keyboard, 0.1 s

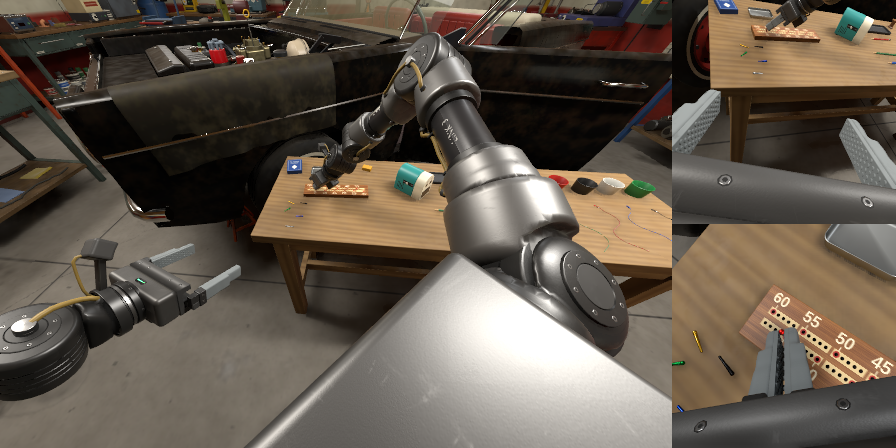R -72 519 684, -43 79 43, 72 1 70, 4. L -236 353 235, 41 41 81, 90 -4 -44, 110. Camera 563, 0 73 68, 100 0 0

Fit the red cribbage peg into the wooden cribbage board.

R> d1 f1 x3
